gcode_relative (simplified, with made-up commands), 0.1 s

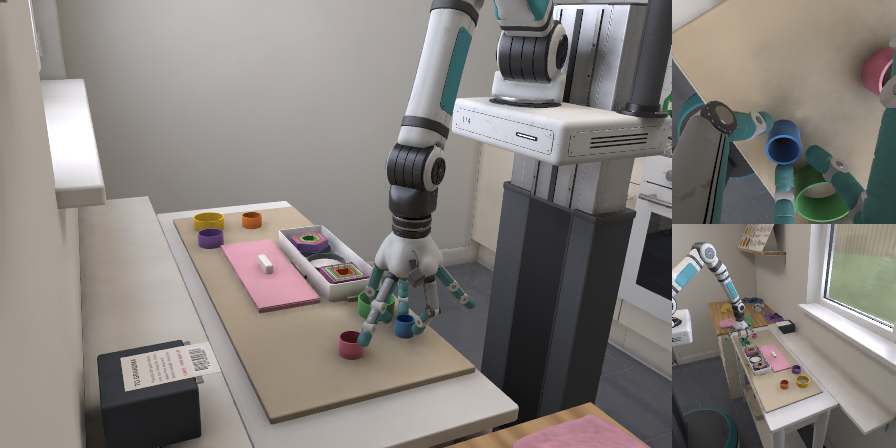R 477 247 41, 0 0 -100, 17 -98 0, 42, tips 0 -29 146, 113 -37 129, 17 24 146, -17 23 146, -111 -36 131. Base. Camera 931 947 496, -40 -85 -34, -91 41 2

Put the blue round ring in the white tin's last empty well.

G91 G1 X0.0 Y0.0 Z0.0 A0.0 B0.0 C0.0 S36.6
M100 (thumb) 0.0 2.7 -0.2
M100 (middle) -1.0 -1.4 0.0
M100 (ring) 0.9 -2.0 0.0
M100 (little) 0.9 0.0 1.0
